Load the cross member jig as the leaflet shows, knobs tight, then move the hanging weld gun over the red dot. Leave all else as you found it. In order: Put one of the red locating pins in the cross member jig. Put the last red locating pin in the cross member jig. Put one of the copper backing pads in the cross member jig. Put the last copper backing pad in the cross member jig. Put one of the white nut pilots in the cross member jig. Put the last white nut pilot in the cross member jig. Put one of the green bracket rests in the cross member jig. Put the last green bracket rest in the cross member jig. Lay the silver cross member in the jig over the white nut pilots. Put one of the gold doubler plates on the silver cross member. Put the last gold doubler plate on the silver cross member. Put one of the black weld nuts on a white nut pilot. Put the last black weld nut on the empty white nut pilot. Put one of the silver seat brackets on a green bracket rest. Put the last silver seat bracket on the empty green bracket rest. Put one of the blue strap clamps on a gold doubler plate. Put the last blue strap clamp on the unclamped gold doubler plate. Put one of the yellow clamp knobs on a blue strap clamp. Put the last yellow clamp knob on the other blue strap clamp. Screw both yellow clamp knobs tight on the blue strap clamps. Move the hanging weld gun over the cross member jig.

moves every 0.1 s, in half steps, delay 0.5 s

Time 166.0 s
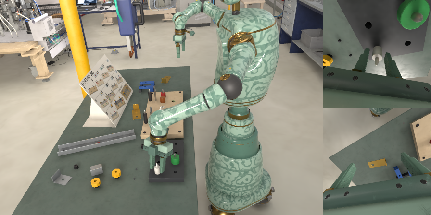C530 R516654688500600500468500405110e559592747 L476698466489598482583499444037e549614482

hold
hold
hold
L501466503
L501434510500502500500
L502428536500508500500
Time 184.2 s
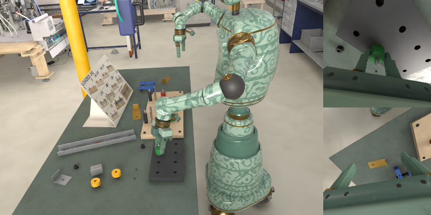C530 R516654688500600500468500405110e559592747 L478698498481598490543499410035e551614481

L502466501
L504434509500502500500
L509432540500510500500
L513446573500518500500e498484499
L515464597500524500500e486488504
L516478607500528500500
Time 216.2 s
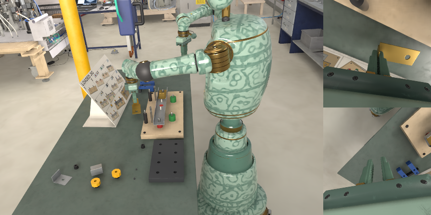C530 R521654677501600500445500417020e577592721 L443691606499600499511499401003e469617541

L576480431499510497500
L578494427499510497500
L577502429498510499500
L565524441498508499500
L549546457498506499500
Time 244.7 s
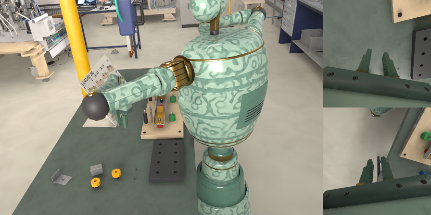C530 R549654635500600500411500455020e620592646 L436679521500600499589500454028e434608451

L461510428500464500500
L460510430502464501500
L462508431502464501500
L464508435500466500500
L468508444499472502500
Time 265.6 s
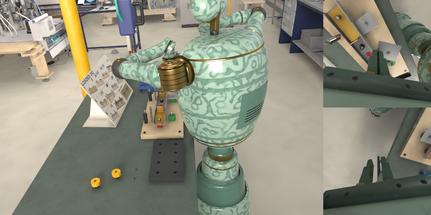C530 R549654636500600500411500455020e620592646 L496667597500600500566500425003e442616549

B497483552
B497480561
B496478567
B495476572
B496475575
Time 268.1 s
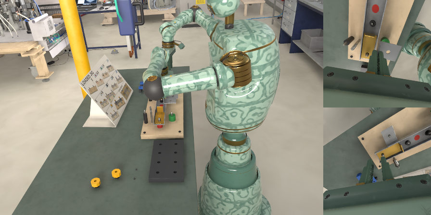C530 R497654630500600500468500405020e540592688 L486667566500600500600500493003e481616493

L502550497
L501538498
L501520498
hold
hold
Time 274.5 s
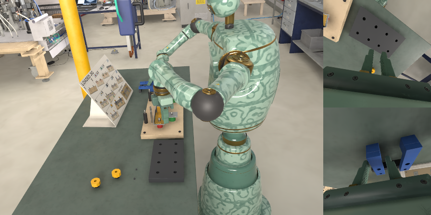C530 R458701684450587503493499400040e544611690 L487654491500600500527500404019e521599426

hold
hold
hold
hold
R501466498
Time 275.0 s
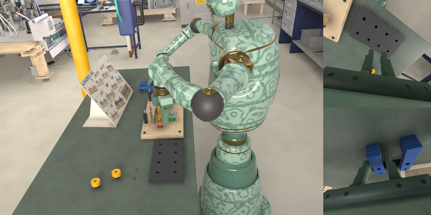C530 R458701684450586503493500400026e544611690 L487654491500600500527500404019e521599426

R502434492
R505424461
R507428430
R508440412
R509450403 L501500498
R511456399
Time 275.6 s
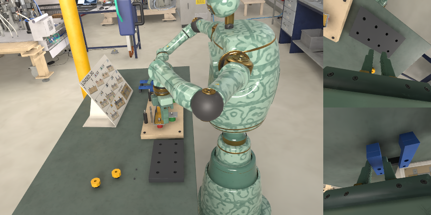C530 R458696684450587503493500400026e545610691 L487654491500600500527500404019e521599426

R510454397e468484491
R510456397e457480486
R510456397e450480482
R511458399e447478480
R512460400e441476474
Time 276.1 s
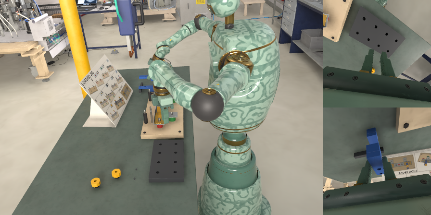C530 R460682666450587503493500400026e549606692 L487654491500600500527500404019e521599426

R513470396e427476462
R512480393
R513490392497498501500
R514496394
R515498393
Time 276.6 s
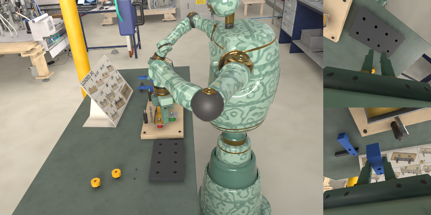C530 R463669636450587504493500400026e537601688 L487654491500600500527500404019e521599426

R514498394
R514500394
R514500394
R512498393
R514498394
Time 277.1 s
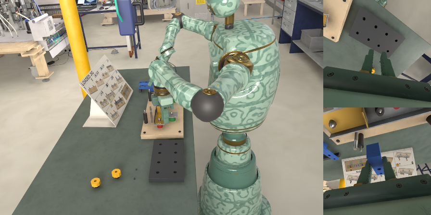C530 R467666606450587503493500400026e515597673 L487654491500600500527500404019e521599426

R513504399
R512510412e478494403
R509518442e488500435
R505522475e494512471
R503516495e498510492
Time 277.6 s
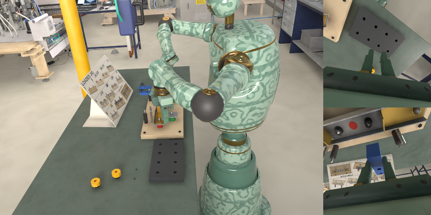C530 R470667577450587503494500400026e496596647 L487654491500600500527500404019e521599426

hold
R502498501
hold
R502500501
R504508505502500501500
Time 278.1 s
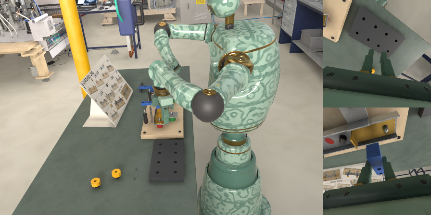C530 R472671560450587503494500400026e490597626 L487654490500600500527500404019e521599426

R505514508
R504510505502502501500
hold
R502498501
hold
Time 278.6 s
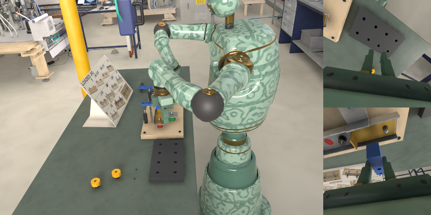C530 R472672560450587503494500400026e490598625 L487654491500600500527500404019e521599426

hold
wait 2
R501504498501500498500
R501510498
R503514499
R503518499
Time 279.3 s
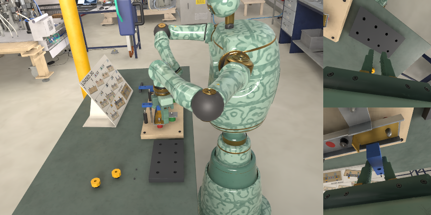C530 R472674561450586504493501400026e490599625 L487654491500600500527500404019e521599426

R503520499
R503518499e499506495
R503518499e499498495
R503518499500498500500e500500493
R504518500e499506497
R504518500e499510497
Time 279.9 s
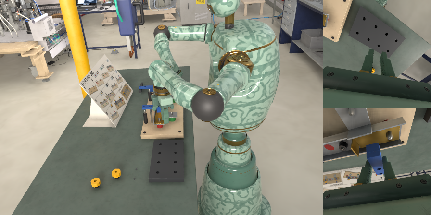C530 R472678561450587505493502400026e489601624 L487654491500600500527500404019e521599426

R503510499e499508497
Re500502500
hold
hold
R503500499500500500514
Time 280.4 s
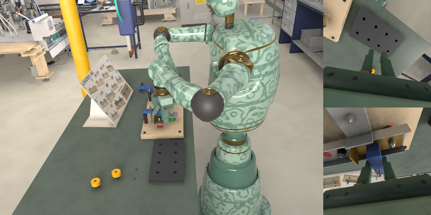C530 R472684561450587505493501400026e489603622 L487654491500600500527500404019e521599426

hold
hold
hold
hold
hold
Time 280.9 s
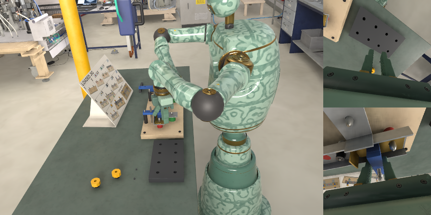C530 R472685561450587505493501400026e489604622 L487654491500600500527500404019e521599426

R502466501
R499432506
R496426526499500497500
R493440551
R489464577499500495500
R486486594500502493500
R487496601500502493500
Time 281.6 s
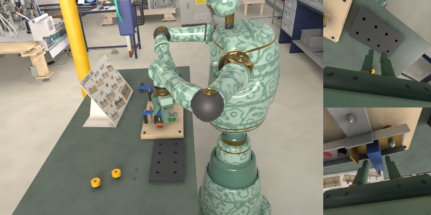C530 R473680561450587504493501400040e489602622 L487654490500600500527500404019e521599426

R488500600500500493500
R488500600500500493500
R487500601501502494500
R488502600501502494500
R488502600500500493500
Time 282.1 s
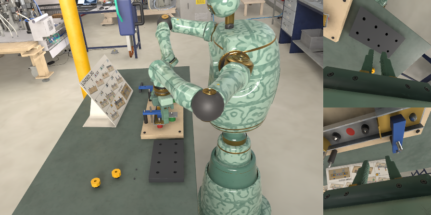C530 R470670580454589504493501400040e494591641 L487654491500600500527500404019e522599426

R488506600501500491500
R488512600502502492500
R488522600501502494500
R490528596500502493500
R488530595500500493500
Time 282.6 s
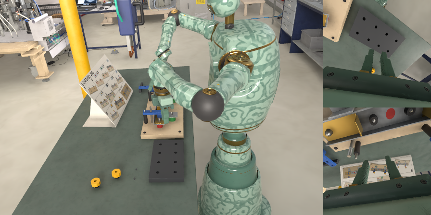C530 R466670607461592503493500400040e509591666 L487654491500600500527500404019e522599426

R488530595501500494500
R488530595501502494500
R488530595501502494500
R490528592500500496500
R492524581500500496500
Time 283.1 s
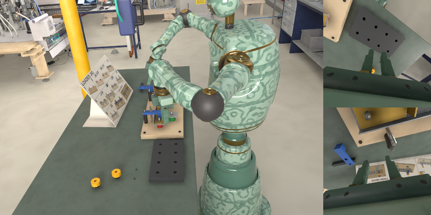C530 R463675634467595502493500400040e526595681 L488654491500600500527500404019e522599426

R493518559500502496500
R496512537
R499504518
hold
R500498500
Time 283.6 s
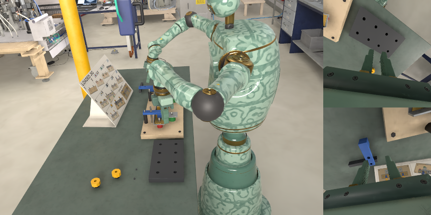C530 R460683658472596502493500400040e534600686 L487654491500600500527500404019e522599426

hold
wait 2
R496520495500498500500
R491542492
R491548495
R497544498
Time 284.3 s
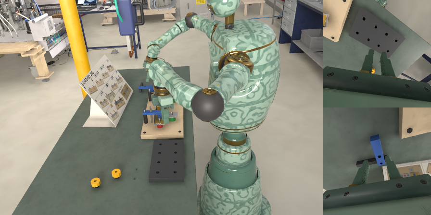C530 R459686667474597502492500400040e535601687 L487654491500600500527500404019e521599426

R503540499500498500500
R502534501
R500520500
hold
hold
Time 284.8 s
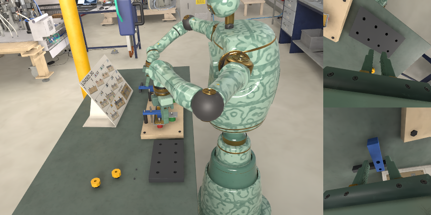C530 R457693666475597502493500400040e531604685 L487654491500600500527500404019e521599426

hold
hold
hold
R502500501500500500460
hold
hold
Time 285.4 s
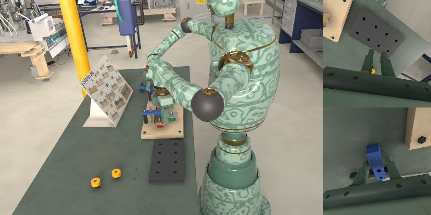C530 R457701666475597502493500400040e529607684 L488654491500600500527500404019e521599426

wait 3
R499468497
R502436492
R512424472
R523426449
R530436429
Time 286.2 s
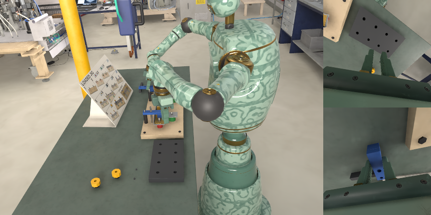C530 R457701666475597502493500400026e529607684 L488654491500600500527500404019e521599426

R533448420
R534452418e502488501
R535452416
R536456415
R538456413497500501500
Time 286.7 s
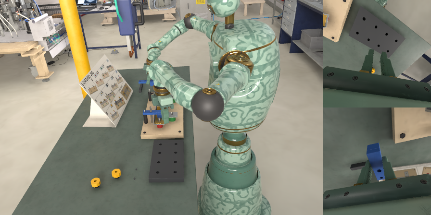C530 R460687660475597502493500400026e533601686 L488654491500600500527500404019e521599426

R539464414
R535476421
R525498443
R514516469
R507514488
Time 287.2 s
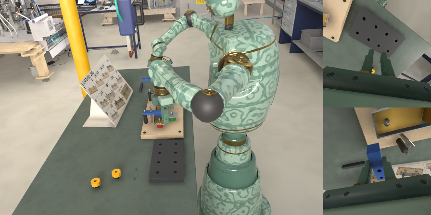C530 R469674638475597502493501400026e532597685 L487654491500600500527500404019e521600426

hold
hold
R501496498
hold
hold
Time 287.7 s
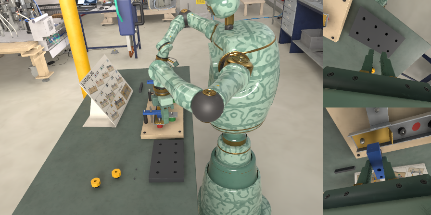C530 R477671621475597502493500400026e524595680 L487654490500600500527500404019e521600426

R498502499
R497506498501502498500
hold
R500500500
hold
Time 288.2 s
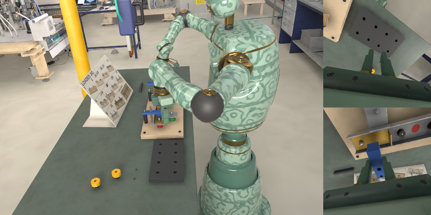C530 R477672621475597502493500400026e524595680 L487654491500600500527500404019e521600426

hold
hold
R501498498
hold
R501502498498498499500
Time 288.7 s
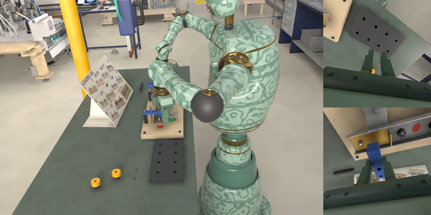C530 R476673621476597502493500400026e523595679 L487654491500600500527500404019e521600426

R501508498
R500514500
R502518501
R503520499
R503520499
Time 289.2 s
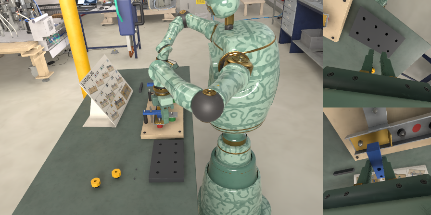C530 R476674620476597502493500400026e523596679 L487654491500600500527500404019e521600426

R503520499
R503520499
R503520499
R503516499
R503510499
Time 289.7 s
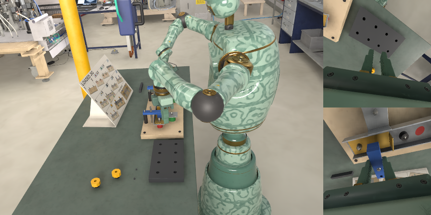C530 R476679620476597501493500400026e522598679 L487654491500600500527500404019e521600426

hold
hold
R501500498500500500514
hold
hold
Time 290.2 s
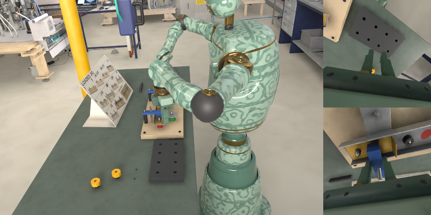C530 R476685620476597501493500400026e520601678 L487654491500600500527500404019e521600426

R502500501
hold
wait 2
R500466500 L474514489500488500534
R503432502 L445532479500476500500
R515424509499506495500 L429542474500470500500
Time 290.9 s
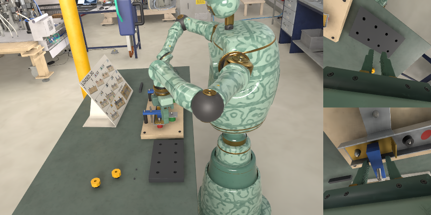C530 R476685620476597501493500400040e520601678 L487654491500600500527500404019e521600426

R532430517498512487500 L421546472499468502500
R547438523499518483500 L417548472499466502500
R558446527499522478500 L417548472499464502500
R560448528497522477500 L416550469501464503500
R556452526496522479500 L416550469501464503500
R545464522496518484500e539490516 L416548469499464502500
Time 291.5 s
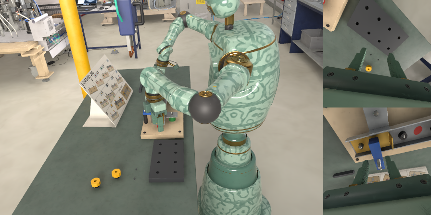C530 R478673621477597501491499400040e524596681 L478660487501600500541500409053e519602427

R530474516497512489500 L415548471499464502500
R517486507500506493500 L420548471501466503500
L426548472501468503500
L439536478499474502500
L460524486499484502500
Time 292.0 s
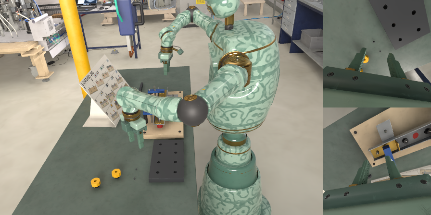C530 R493658628495600501473499404040e537592686 L455674479501600500569500427053e510607433

L481510493501492503500
L494502499
hold
hold
L502522497497496501500
